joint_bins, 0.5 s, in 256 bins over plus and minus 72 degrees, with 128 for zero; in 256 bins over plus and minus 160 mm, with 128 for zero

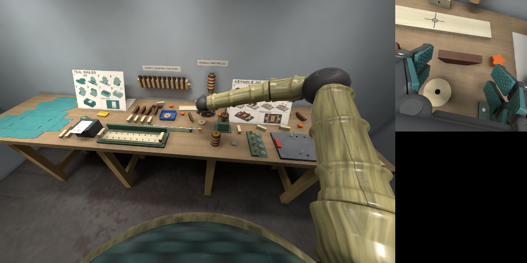R joints 105 24 58 95 -128 -62 -80, 926 -62 87, 69 -13 -71, -19 -98 0, 90. Torso joints 645. Base. Camera 132 -1 657, 72 0 -69, 0 -100 0

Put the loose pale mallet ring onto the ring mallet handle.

126 119 130 120 137 106 147 146 127 128 128 128
